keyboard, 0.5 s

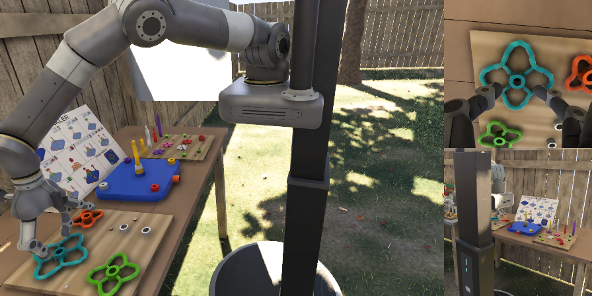R -467 497 529, 0 100 0, 16 0 99, 51, tips 0 -38 176, 30 125 157, 0 36 178, -30 125 157. Base. Camera 559, -2 43 90, 100 5 0

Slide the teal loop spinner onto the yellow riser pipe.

> f17 x10 thumb 0 5 0 middle 0 -5 0
